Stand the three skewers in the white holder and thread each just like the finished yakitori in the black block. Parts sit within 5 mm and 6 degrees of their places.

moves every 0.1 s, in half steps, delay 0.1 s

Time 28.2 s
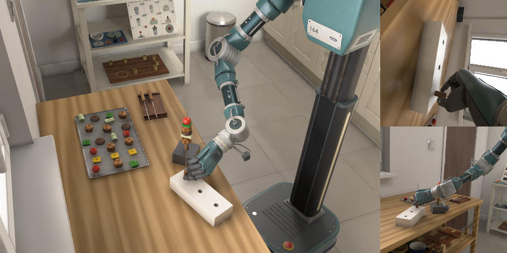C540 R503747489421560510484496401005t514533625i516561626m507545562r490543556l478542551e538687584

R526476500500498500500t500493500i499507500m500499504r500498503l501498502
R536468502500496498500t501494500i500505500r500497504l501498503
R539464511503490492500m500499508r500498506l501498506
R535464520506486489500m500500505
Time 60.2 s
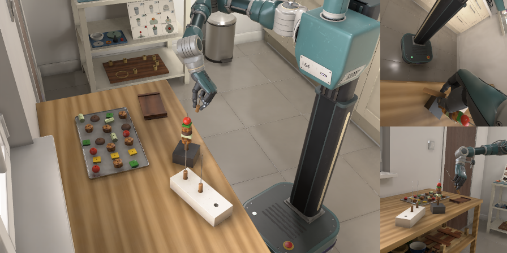C540 R516721549467592477592526472003t515533625i516557625m506545562r490543556l478542551e525657640

R571472431471510513500
R563476426472510511500
R550484419474514510500
R533498412477518506500e465506445
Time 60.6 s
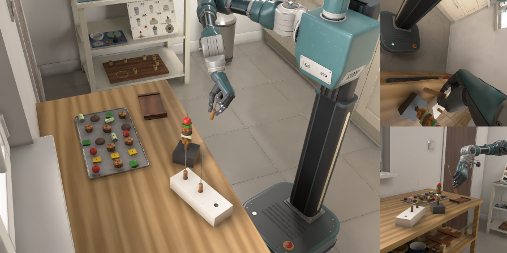C540 R528715534457582463587527460003t515533625i516557625m506545562r490543556l478542551e524657639

R518510404479522503500
R505518397480526501500
R501522397478528500500
R499524396478530500500t501510497i501492498
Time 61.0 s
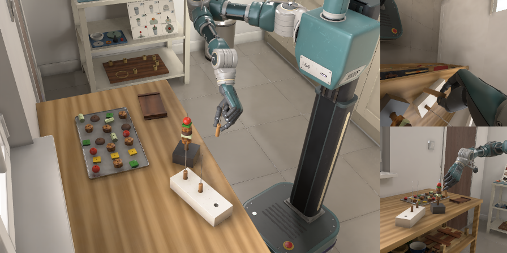C540 R531717514449576459579522442003t515533625i516557625m506545562r490543556l478542551e516660624

R498524394480530501500
R496524394479530503500
R496526394479532505500
R497526396481532507500
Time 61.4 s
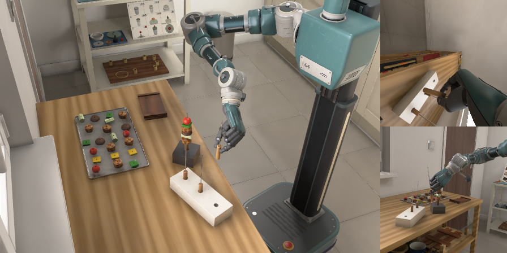C540 R530722492441570460565512425003t515534624i516558626m506545562r490543556l478542551e511673605

R497526396481532507500
R497526398483532507500
R496528404483530507500e536566407
R497528420487524508500
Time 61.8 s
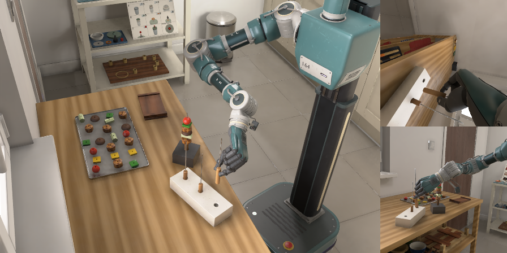C540 R529727471431563466547504412003t515534624i516558626m506545562r490543556l478542551e515690584

R498530443491518507500
R497524469495512505500
R498518488
R500510498
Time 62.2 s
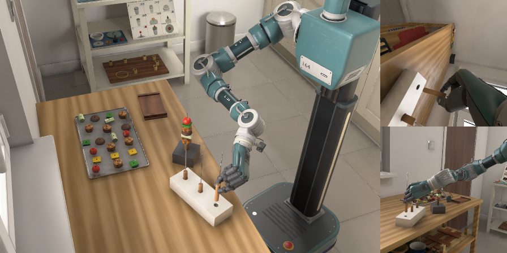C540 R528732461425559471537500407003t515534624i516558626m506545562r490543556l478542551e521699572

hold
hold
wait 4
R500500498
hold
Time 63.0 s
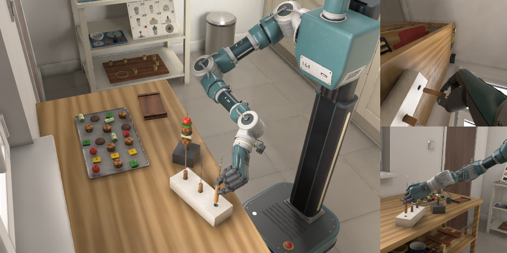C540 R528733461425559471537500407003t515534624i516558626m506545562r490543556l478542551e522700572

hold
R502498500
hold
R502500500
R502502500
R504506501
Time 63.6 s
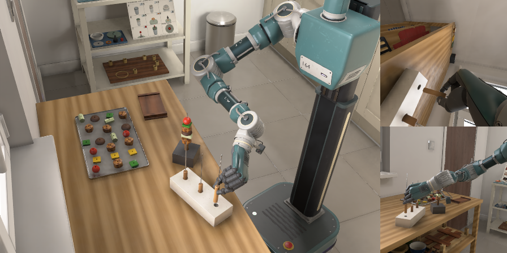C540 R527733461425559471537500407003t515534624i516558626m506545562r490543556l478542551e522700572

R504508501
R506510499498500498500
R506510499
R504510499
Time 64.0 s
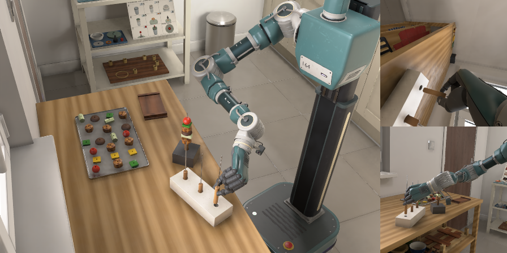C540 R527735461425559470536500407003t515534624i516558626m506545562r490543556l478542551e522701572

R504508501
R504506501
R504504501
R502504498
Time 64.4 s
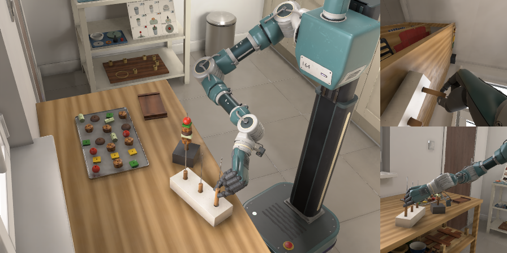C540 R528737461425560470536499407003t515534624i516558626m506545562r490543556l478542551e523702572

R502504498
R502504500
R502504500
R502506500
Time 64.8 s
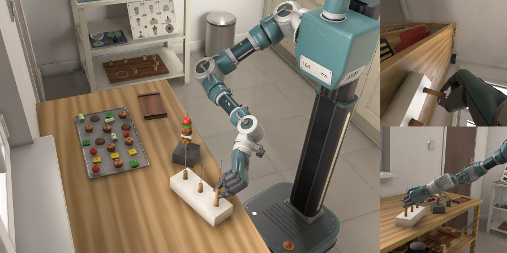C540 R528738461425559470537499407003t515534624i516558626m506545562r490543556l478542551e523702572

hold
hold
R502500498
hold
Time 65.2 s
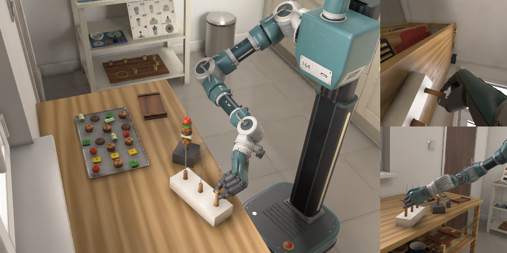C540 R528739461425559470536499407003t515534624i516558626m506545562r490543556l478542551e524703572

hold
hold
R504506501
R504512501
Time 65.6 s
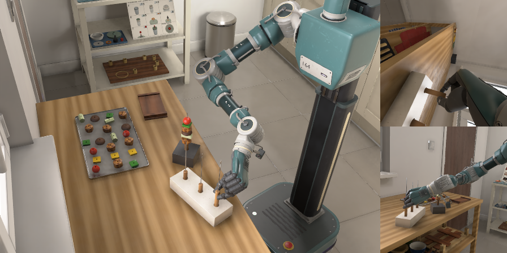C540 R528739461425559470536499407003t515534624i516558626m506545562r490543556l478542551e524703572

R504520501
R502524500
R502526500
R502522498
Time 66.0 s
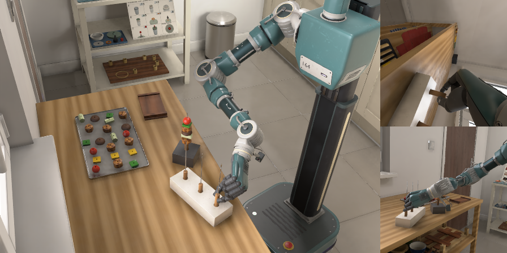C540 R528743461425560470536499407003t515534624i516558626m506545562r490543556l478542551e525705573

R504516499
R504510501
hold
R502502500i502490497
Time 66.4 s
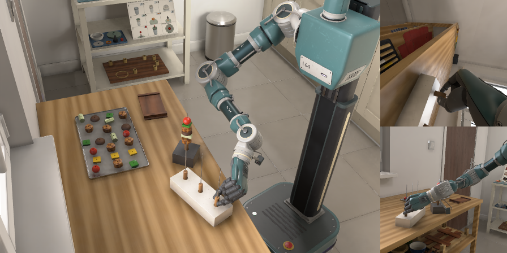C540 R528746461425559470536499407003t515534624i516558626m506545562r490543556l478542551e526706573

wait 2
Rt501507498i501493497
R502502498t500502499i500497499
Rt500499500i500501500
R504502501t500499500i500501500
R510496504t501498500i500502500
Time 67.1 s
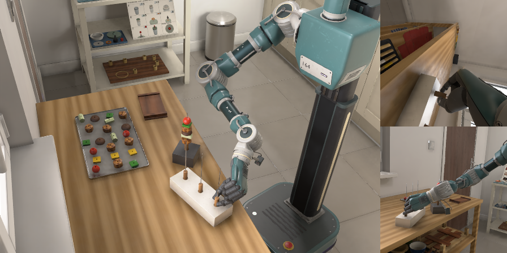C540 R528747461425559470536499407004t514533624i516559626m506545562r490543556l478542551e526706573

R517488505t501498500i500502500
R530476505500502498500t500495500i499507500m500500502r500499501l500499501
R542472503501504496500t500490500i499511499r500499502e501496484
R561472490503508492500t500485500i499515499m500499507r500498506l500499504
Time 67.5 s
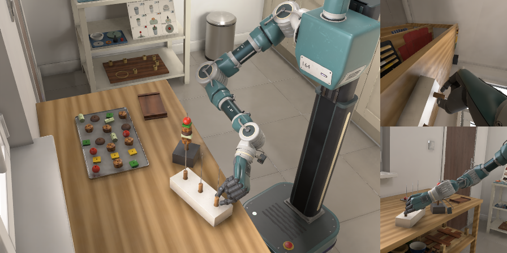C540 R531745462426560471536499407009t515530624i516562626m506545563r490543556l478541551e527707573

R573476474504514487500t500490500m500499504r500499504l501498505
R585482455505520481500i500506500m500499508r500497504l501499506
R589490444506524477500i500501500r500498503l501500503
R592494438506528475500m500500505r500499503l500500503e574516397
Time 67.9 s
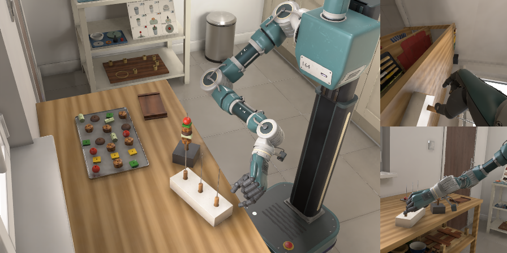C540 R545740457429567479528499404028t515517624i515577625m506544569r490540561l478539556e532709562

R592496438506528475500e568496398
R583494443504524478500r500500502e553474405
R571496449501520480500r500501502l501500501e538462419
R551498464500514486500e522462441
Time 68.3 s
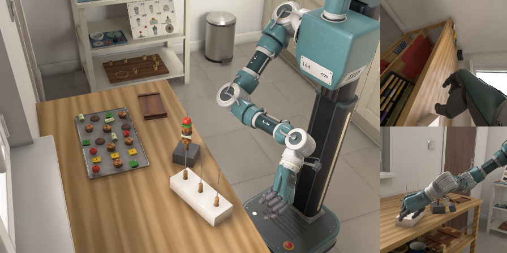C540 R563740445440580494509500400028t515517624i515576625m506544574r490539564l478539559e546709541

R534498477500510490500e511468461
R516498491e503480480
hold
hold
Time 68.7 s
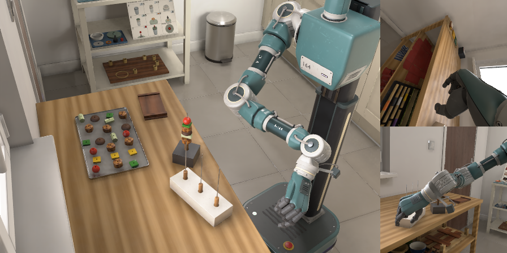C540 R571740440446584499501500400028t515517624i515576625m506544574r490540566l479539560e550702532

hold
hold
B500499501
B498496510
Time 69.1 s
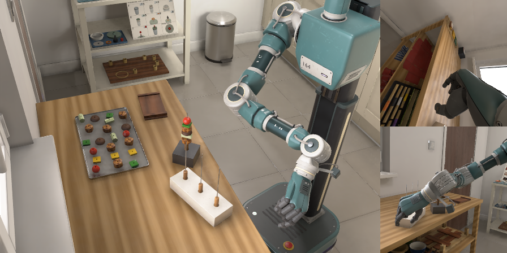C540 R571740440446584499501500400028t515517624i515576625m506544574r490540566l479539560e549702532

B496488527
B494480546
B492473559
B492471564
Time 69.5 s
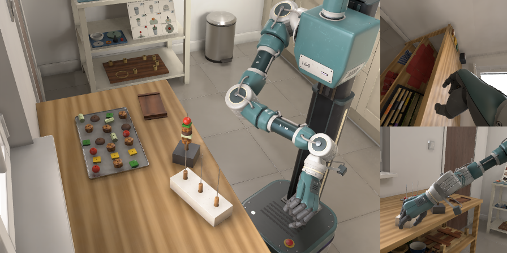C540 R581740440446584495510500400028t515517624i515576625m506544574r490540566l479539560e550702531

B492473560
B494478549
B496486532
B498495514
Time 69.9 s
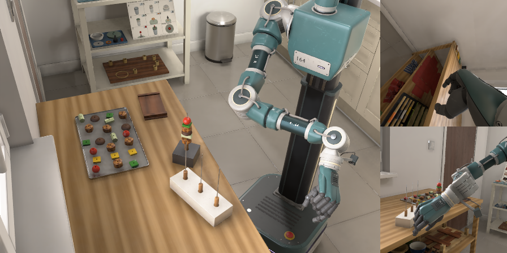C540 R597740445448584486526500403028t515517624i515576625m506544574r490540566l479539560e553702529

hold
hold
hold
hold
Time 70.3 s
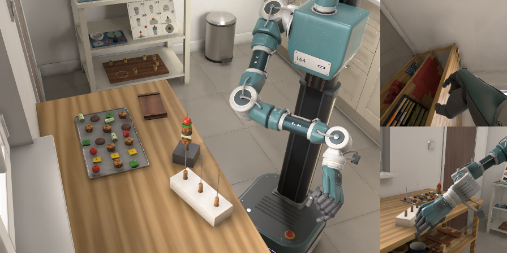C540 R598740445448584485527500404028t515517624i515576625m506544574r490540566l479539560e553702528

hold
hold
R502506501e500506500
R502516501e500516500
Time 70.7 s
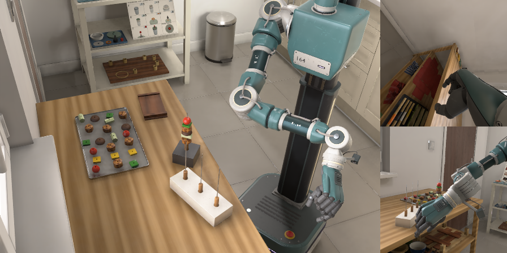C540 R598740445448584485527500404028t515517624i515576625m506544574r490540566l479539560e553702528

R501528503e500528500
R501536503e500538500
R501546503e500544500
R502554501e501550503
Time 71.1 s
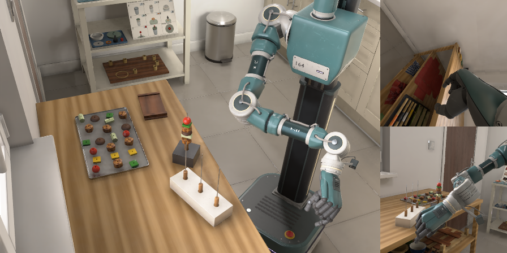C540 R598748445448584485527500404028t515517624i515576625m506544574r490540566l479539560e553710528

R500554500e501550503
R502548501e500546500
R502542501e500544500
R501542503e500544500
